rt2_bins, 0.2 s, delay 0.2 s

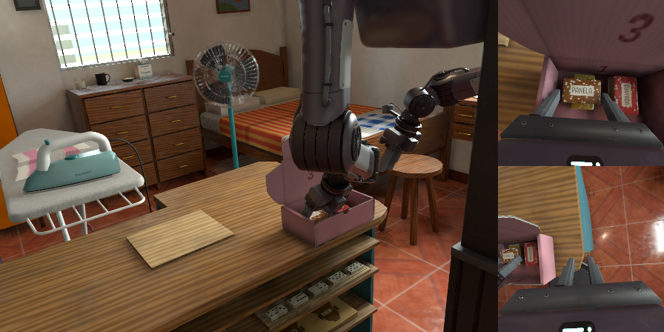R 341 -245 111, 34 17 -93, 0 -98 -18, 24. L 351 22 41, 53 0 -85, 1 -100 0, 79. Base. Camera -380 659 553, 80 -48 -35, -54 -84 -9

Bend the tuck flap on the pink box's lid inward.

0 128 128 128 128 128 128 199 128 141 150 119 143 127 72 128 128 128
